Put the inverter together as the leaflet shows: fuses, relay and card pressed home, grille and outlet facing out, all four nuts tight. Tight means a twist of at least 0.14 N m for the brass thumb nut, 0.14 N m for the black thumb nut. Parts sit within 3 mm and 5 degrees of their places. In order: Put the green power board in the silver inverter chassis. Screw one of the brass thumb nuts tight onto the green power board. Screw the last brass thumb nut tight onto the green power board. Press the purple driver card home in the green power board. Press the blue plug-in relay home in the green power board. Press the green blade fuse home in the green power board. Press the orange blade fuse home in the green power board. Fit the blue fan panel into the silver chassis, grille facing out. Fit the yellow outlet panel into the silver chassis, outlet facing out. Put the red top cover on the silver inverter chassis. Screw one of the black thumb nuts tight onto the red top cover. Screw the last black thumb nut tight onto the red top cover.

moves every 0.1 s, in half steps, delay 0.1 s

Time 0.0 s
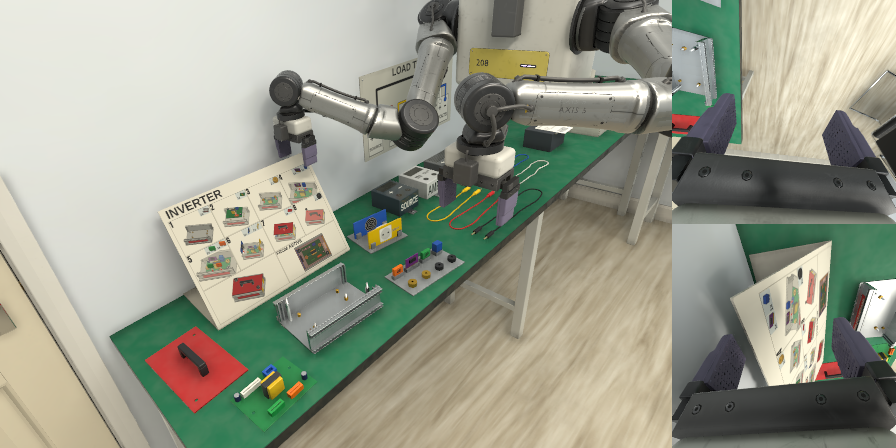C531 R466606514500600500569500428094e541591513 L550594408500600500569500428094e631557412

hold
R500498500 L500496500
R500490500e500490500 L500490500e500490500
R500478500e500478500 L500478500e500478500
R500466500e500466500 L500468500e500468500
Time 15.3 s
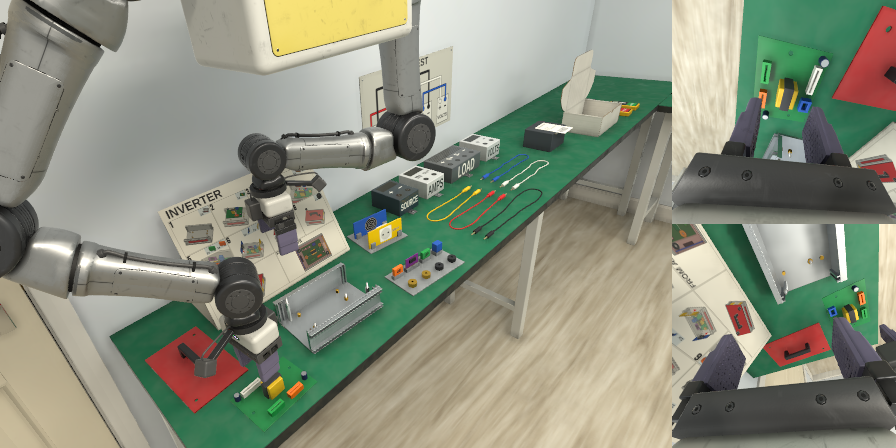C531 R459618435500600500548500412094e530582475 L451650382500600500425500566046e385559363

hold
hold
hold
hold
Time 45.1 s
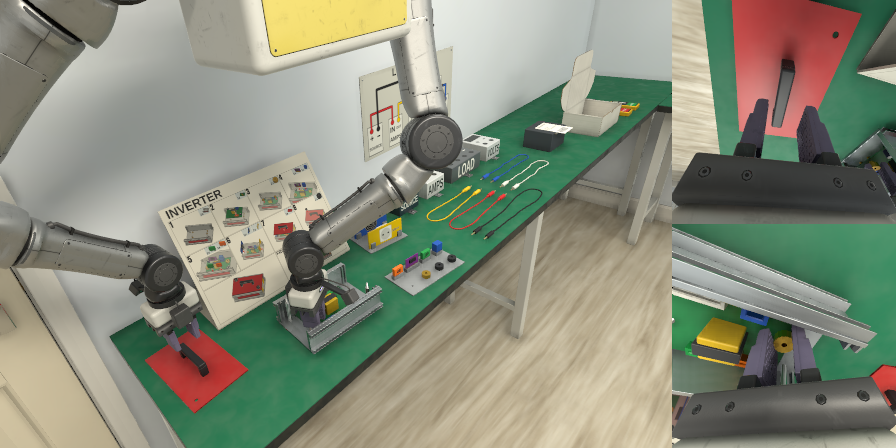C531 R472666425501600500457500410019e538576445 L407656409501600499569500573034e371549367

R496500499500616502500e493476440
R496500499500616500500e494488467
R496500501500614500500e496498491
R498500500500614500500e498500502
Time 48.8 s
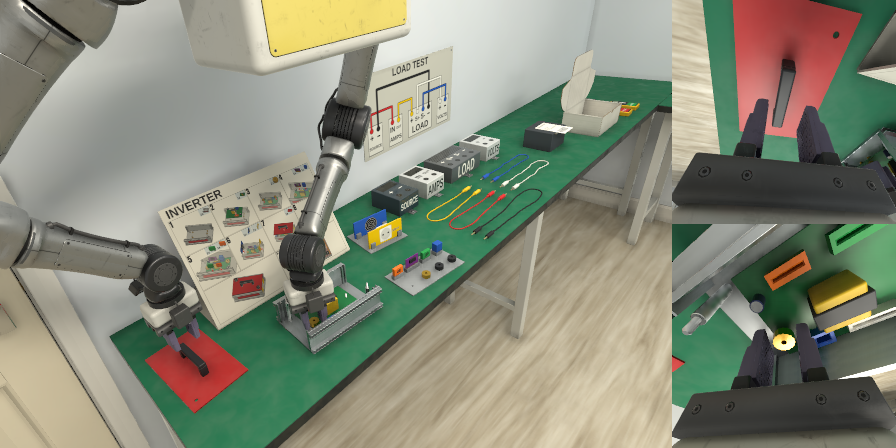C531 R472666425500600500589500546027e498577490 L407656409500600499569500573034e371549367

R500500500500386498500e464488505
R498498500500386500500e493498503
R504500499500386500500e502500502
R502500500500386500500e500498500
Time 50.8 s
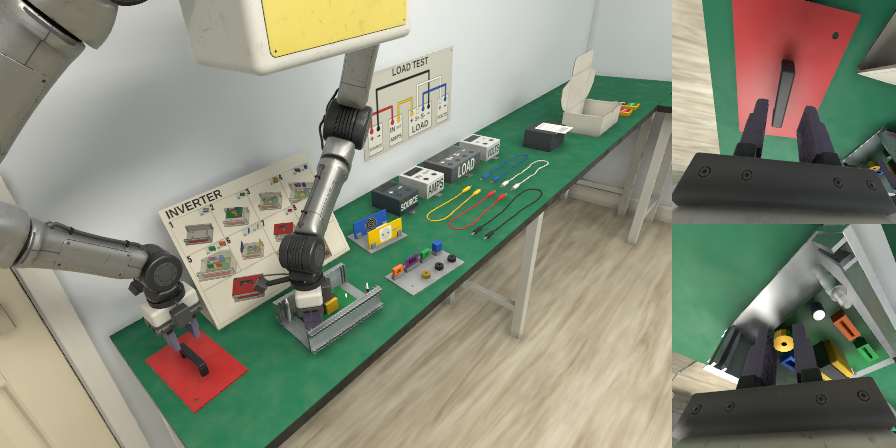C531 R471666425500600500502500600020e500578489 L407656409501600499569500573034e371549367

R499500496500620500500
R499500496500620500500
R499500496500620500500
R499500496500618500500
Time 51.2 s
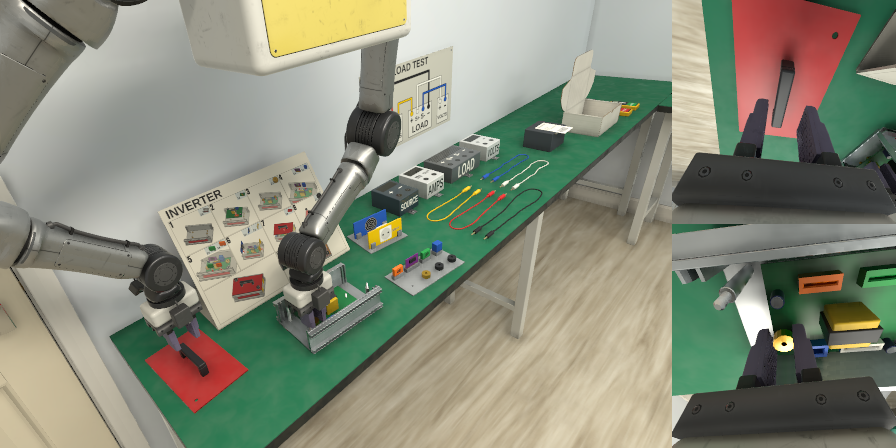C531 R472666425500600500579500561020e514581483 L407656409501600499569500573034e371549367

R499500496500618500500
R499500496498620500500
R497500496498620500500
R497500496500620500500
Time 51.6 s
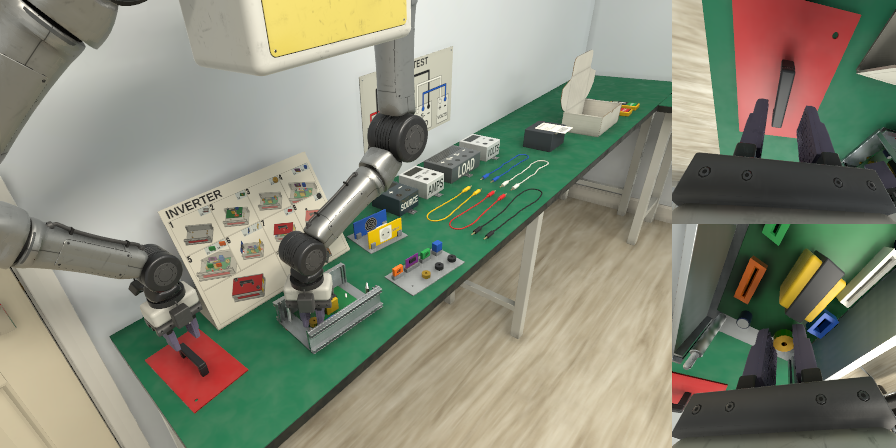C531 R472666425500600500598500478020e526582473 L407656409501600499569500573034e371549367

R497500496500620500500
R497500496500620500500
R497500496498620500500e523488439
R495500497498620502500
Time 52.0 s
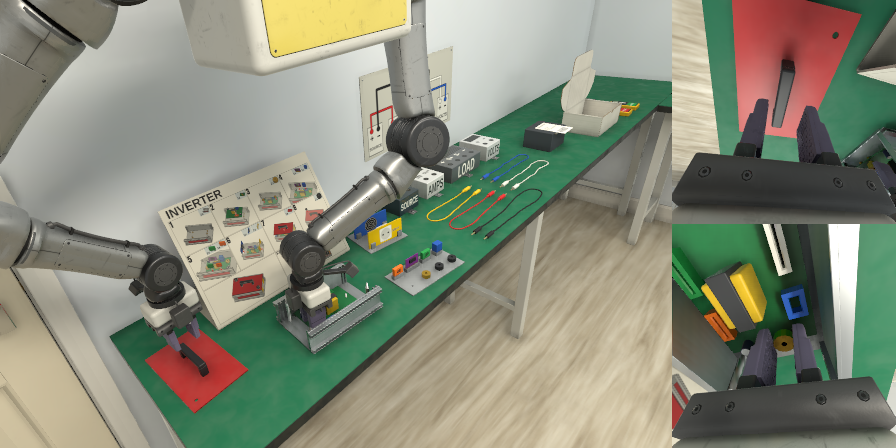C531 R472666425501600500545500411020e534580460 L407656409501600499569500573034e371549367

R495500497500618502500
R495500497500618500500
R495500497500620500500
R496500499500618500500
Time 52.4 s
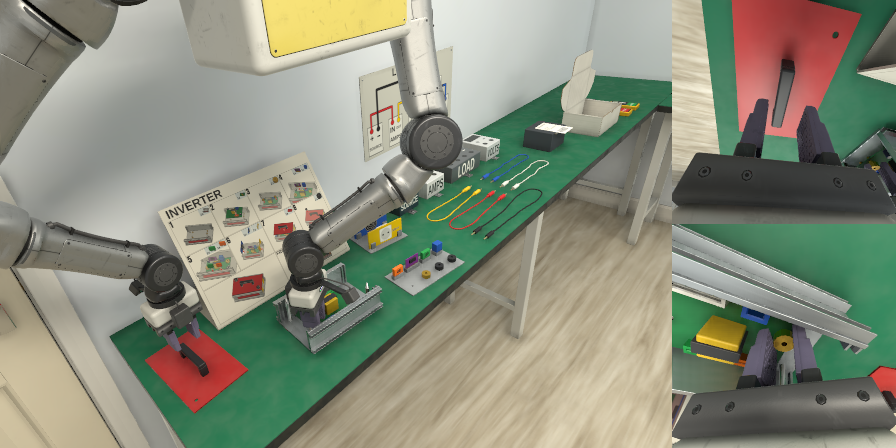C531 R472666425500600500459500409020e538576446 L407656409501600499569500573034e371549367

R496500499500616500500e493476440
R498500498500614500500e493486465
R498500498500614502500e498494488
R498500498500614500500e498500500
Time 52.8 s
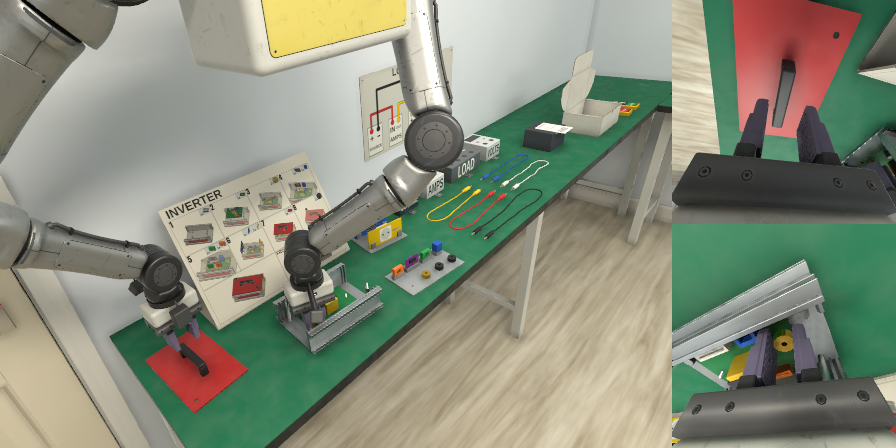C531 R472666425500600500404500471020e537572434 L407656409500600499569500573034e371549367

R498500498500614500500e499502504
R498500498500612500500e500502502
R498500498500612500500e497498494
R498500498500600500510e498494490
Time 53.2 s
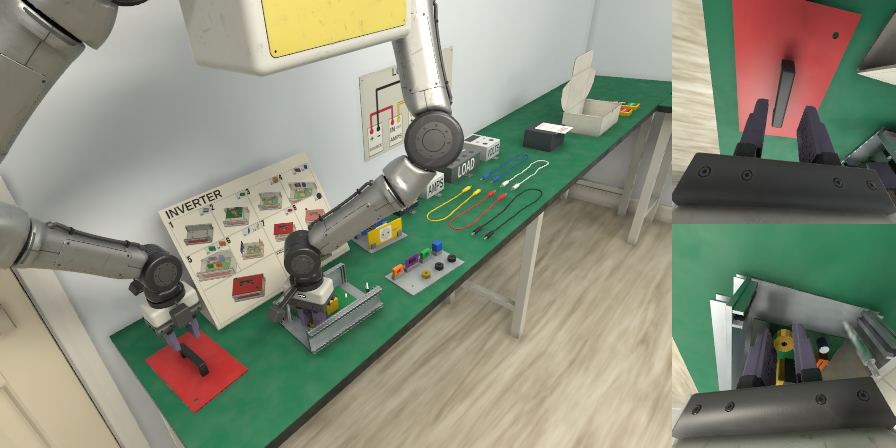C531 R472666425500600500415500552020e537572434 L407656409500600499569500573034e371549367

R500498498500558500507
hold
hold
R500500502500500500500
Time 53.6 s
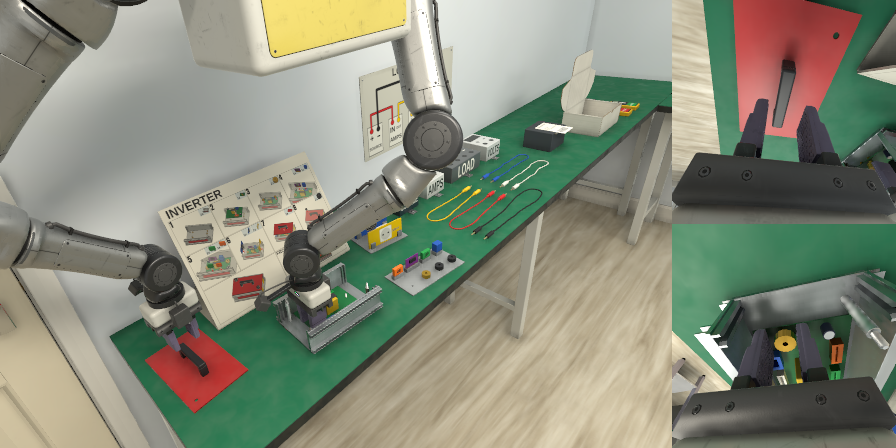C531 R472666425500600500439500579027e537571432 L407656409500600499569500573034e371549367

hold
hold
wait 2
R500500500500460500500
R500498500500420500500e509520549
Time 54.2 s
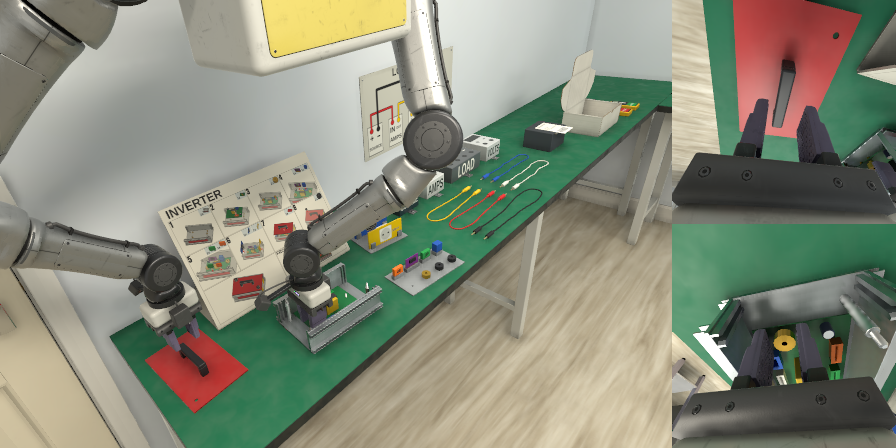C531 R472666425500600500439500579027e537571432 L407656409500600499569500573034e371549367

R500500502500396500500
R500500502500386500500
R500500500500382500500e495526572
R500500500498380500500
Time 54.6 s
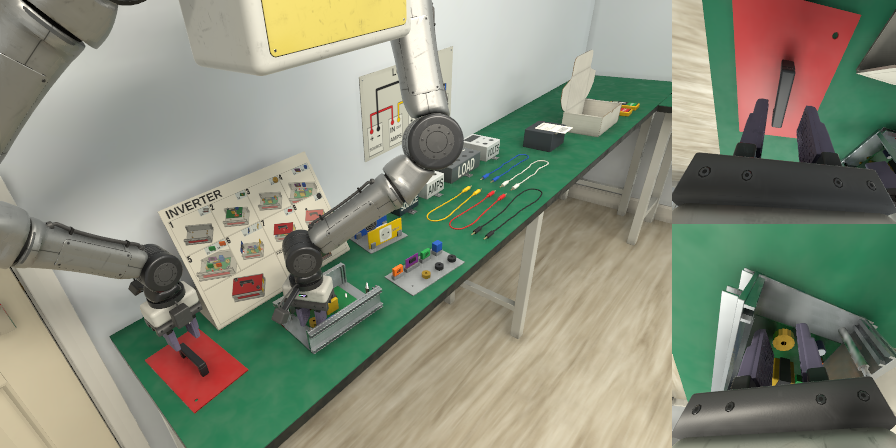C531 R471666425500600500402500520027e538576444 L407656409500600499569500573034e371549367

R500502502498380500500
R500500500500380500500e476518570
R500500498500380500500
R498500500500380500500
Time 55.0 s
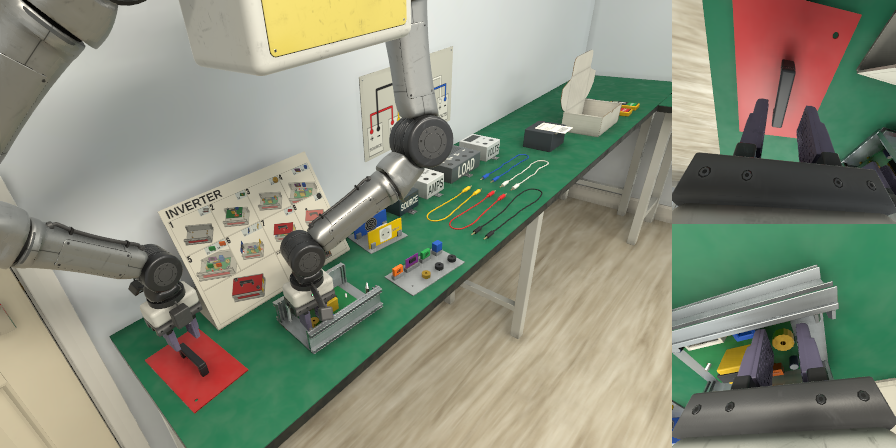C531 R472666425500600500423500436027e535580459 L407656409500600499569500573034e371549367

R500500500500382498500e461510562
R500500500500380498500
R498500502498380500500
R498500498498380500500
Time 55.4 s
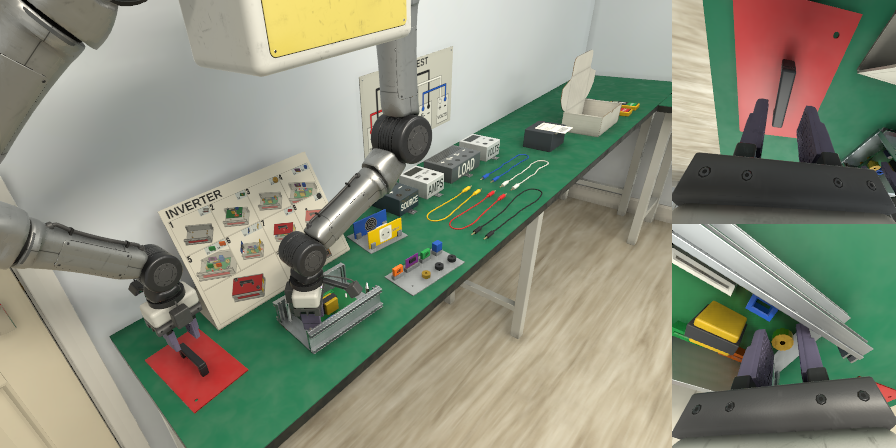C531 R472666425500600501503501400027e527582472 L407656409500600499569500573034e371549367

R500500500500380500500e442496549
R500500500500380500500
R498500500500382500500
R500500498500382498500
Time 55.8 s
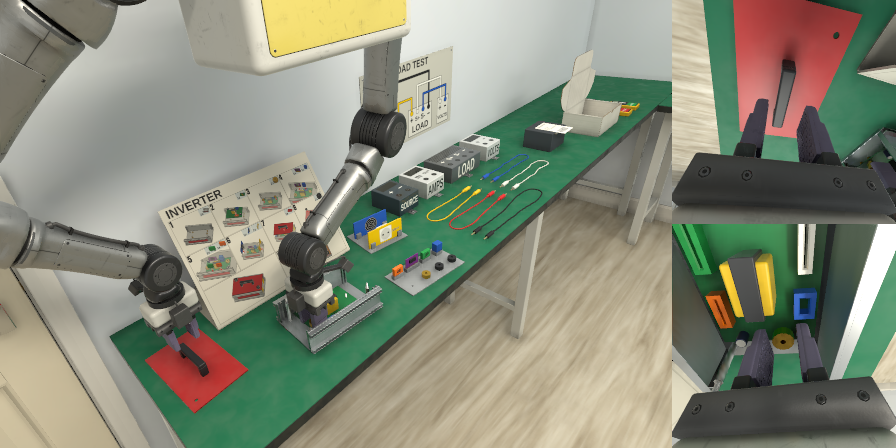C531 R472666425499600500580501440027e515581483 L406656409500600499569500573034e371549367

R500500498500380498500e431484531
R498500500500380500500
R498500502500380500500
R500498500500380498500
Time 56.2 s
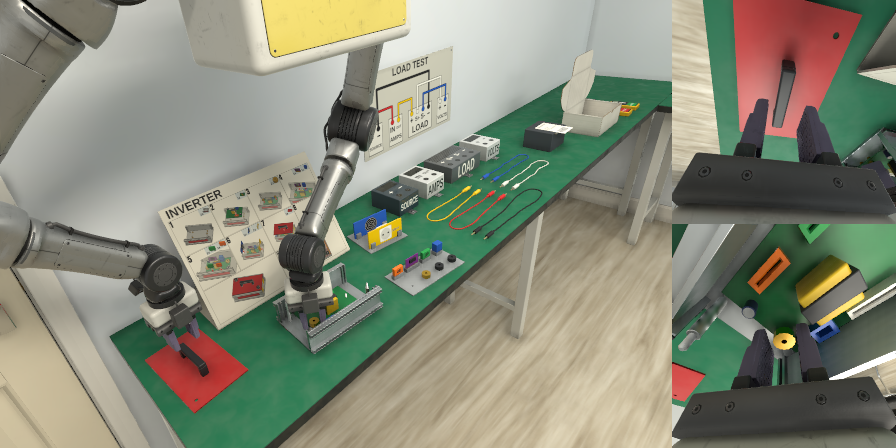C531 R471666425500600500597500524027e501578489 L406656409500600499569500573034e371549367

R500498500500382500500
R500500500498384500500e462486503
R500500500500386498500e490496500
R502500500500386498500e502502500
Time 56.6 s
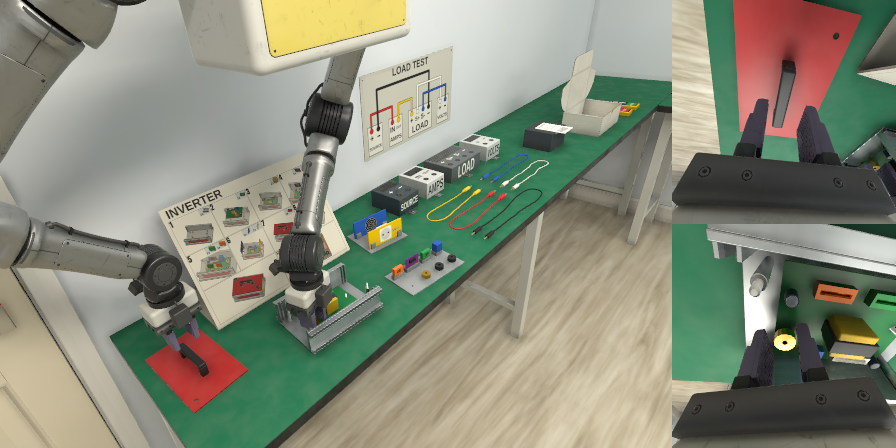C531 R471666425499600500543500590027e489574491 L406656409500600499569500573034e371549367

R500500498500386500500e502502500
R500500500500386500500e500500500
R500500498500386500500
R500500500498386500487e463484499
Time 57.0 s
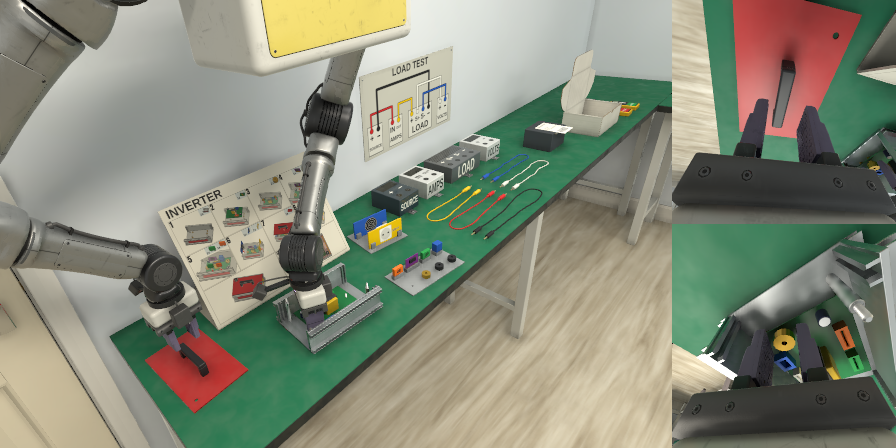C531 R472666425500600500460500592027e489574491 L407656409500600499569500573034e371549367

R496500501500414500500e480490500
R502500500500460500500
hold
hold
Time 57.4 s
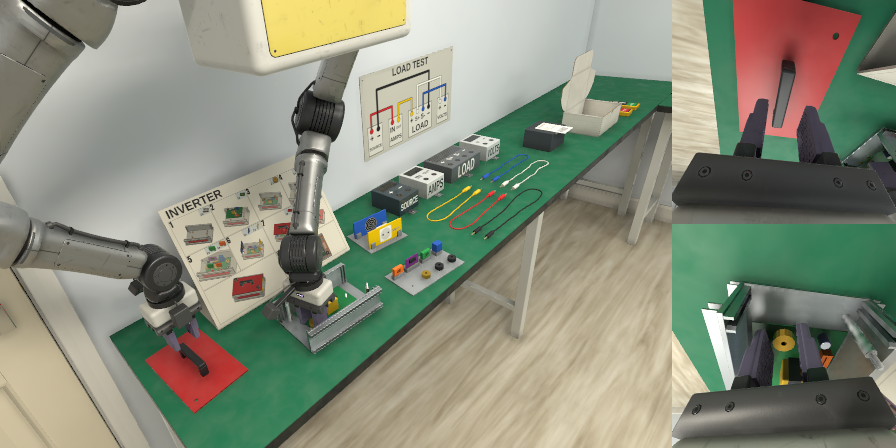C531 R472666425500600500415500553027e484572490 L407656409500600499569500573034e371549367

hold
hold
R500500500500530500500
R500500500500576500494
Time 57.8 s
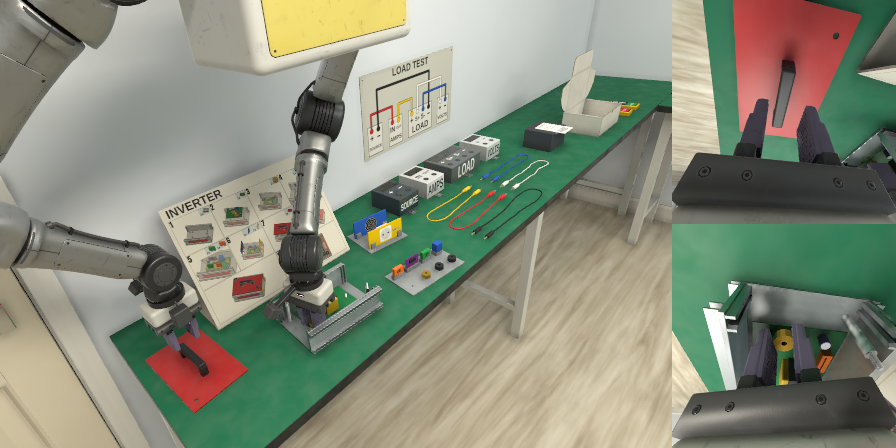C531 R471666425500600500415500553020e484572490 L407656409500600499569500573034e371549367

R500500500500606498500
R502500500500614498500
R502500498500616500500
R502500498500616500500
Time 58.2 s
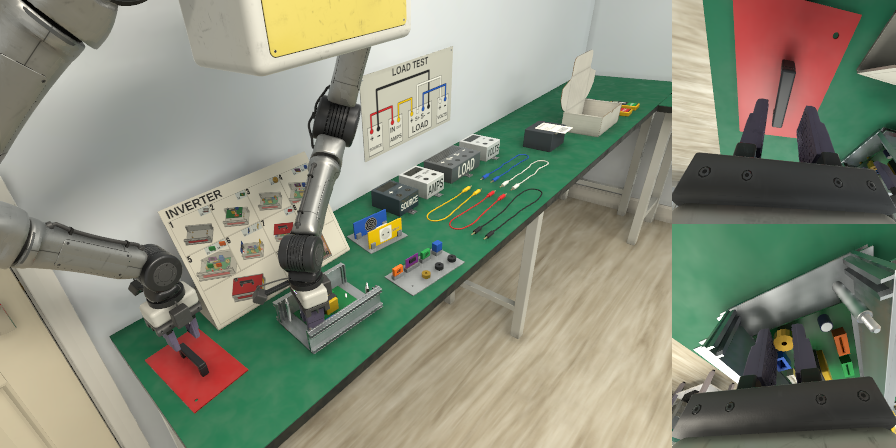C531 R471666425500600500468500595020e496577490 L407656409500600499569500573034e371549367

R502500498500616500500
R502500498500616500500
R501500496500616500500
R499500496500616500500
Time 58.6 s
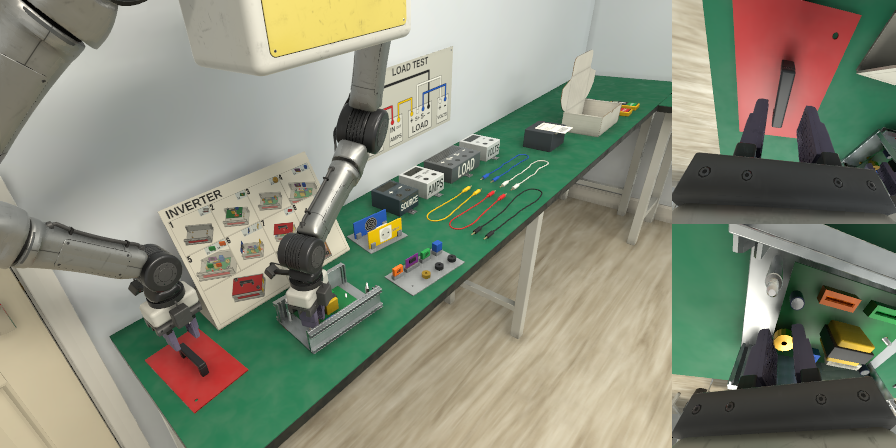C531 R471666425500600500551500586019e510581486 L407656409501600499569500573034e371549367

R499500496498616500500
R499500496498616500500
R499500496500616500500
R499500496500616500500
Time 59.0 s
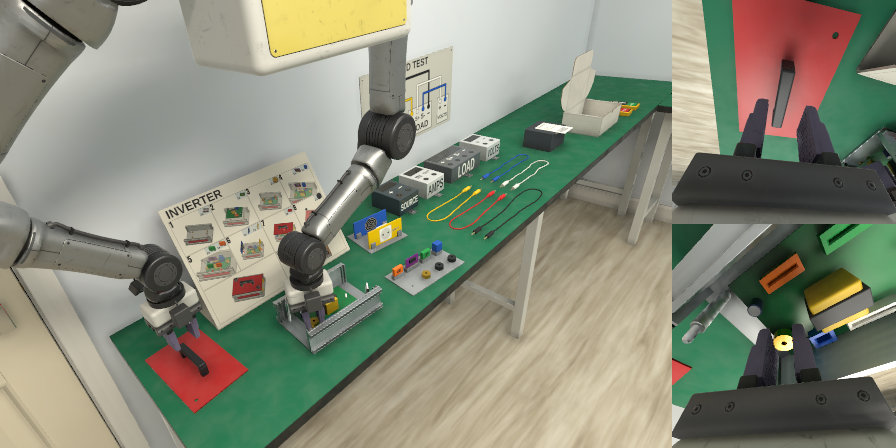C531 R472666426500600500598500518019e522582477 L407656409501600499569500573034e371549367

R497500494500616500500
R497500494498616500500
R497500494498616502500
R497500496500616502500
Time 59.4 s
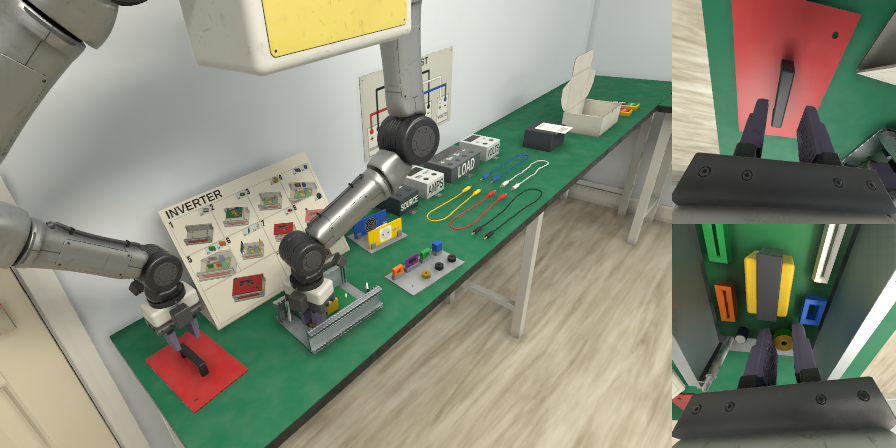C531 R472666425500600500578500437019e532581465 L407656409501600499569500573034e371549367

R497500496500616500500e519486439
R495500497500616500500
R495500497500616500500
R495500497500616502500
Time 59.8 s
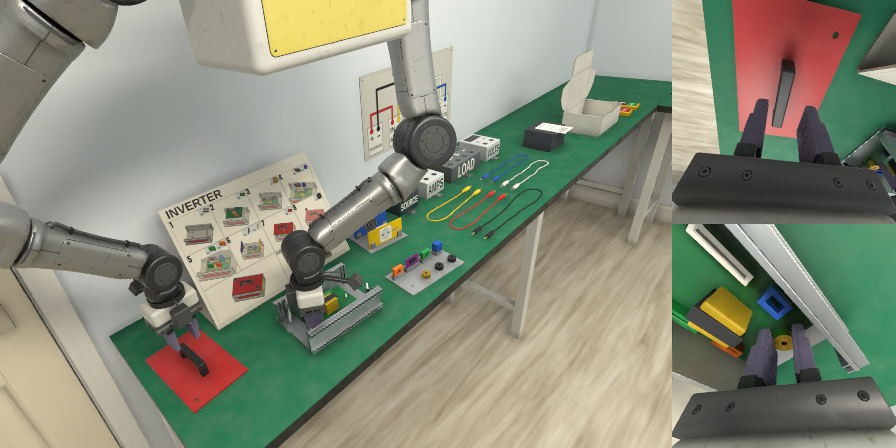C531 R472666425500600500503500400019e537578452 L407656409501600499569500573034e371549367

R496500499500616502500
R496500499498616500500
R496500499498616500500e492478445
R498500498500616500500e495488472
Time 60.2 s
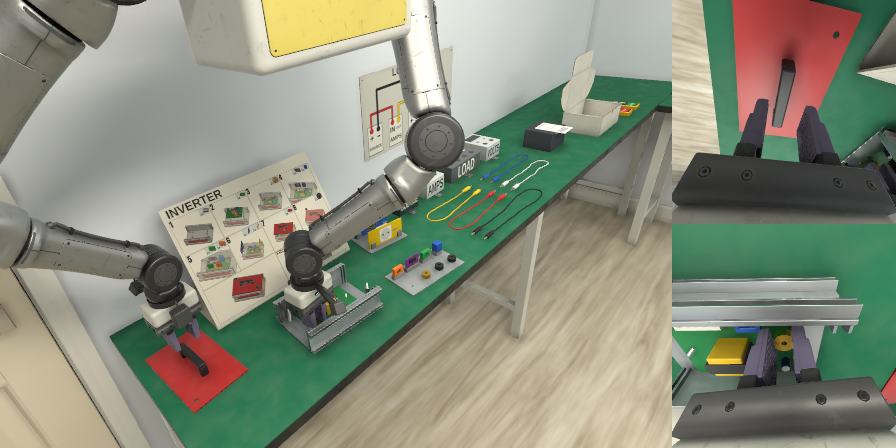C531 R472666425500600500426500432019e538573437 L407656409501600499569500573034e371549367

R498500498500616500500e497498494
R498500498500616500500e498500500
R498500500500616500500e500502502
R498500500500618500500e500500498
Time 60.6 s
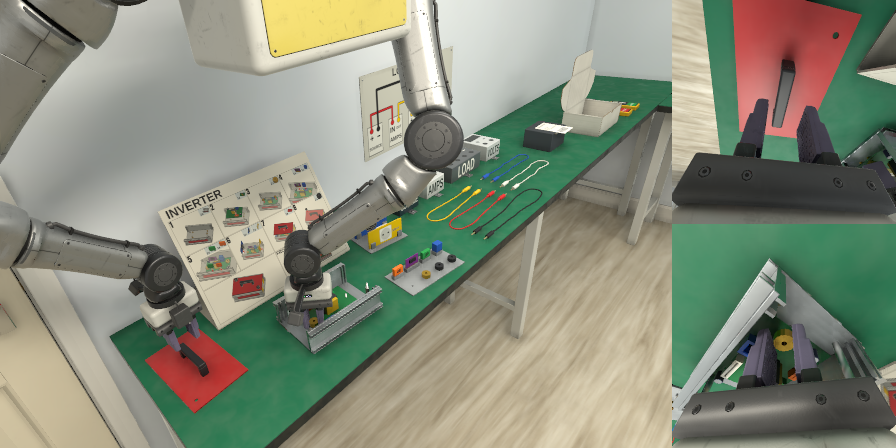C531 R472666425500600500401500510021e537572433 L407656409500600499569500573034e371549367

R498500500500588500500
R500500498500542500500e497496493
hold
R500500500
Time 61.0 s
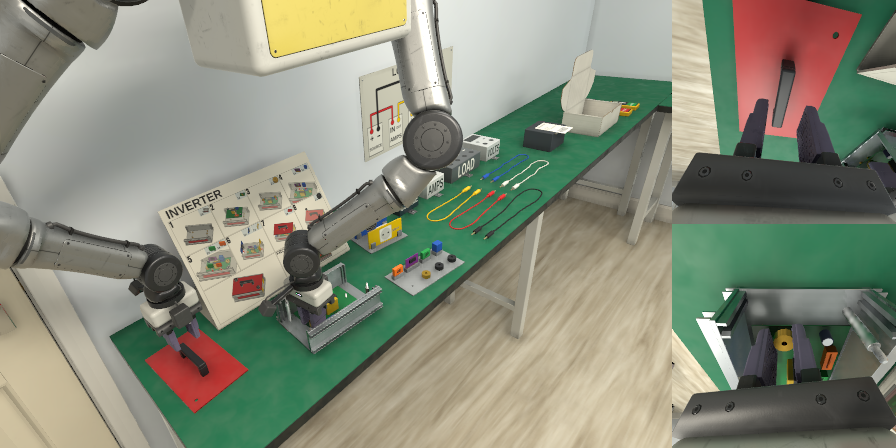C531 R472666425500600500424500565019e537571432 L407656409500600499569500573034e371549367

hold
R500500500500514500500e500500502
R500500500500534500500e500500502
R500500500500536500500
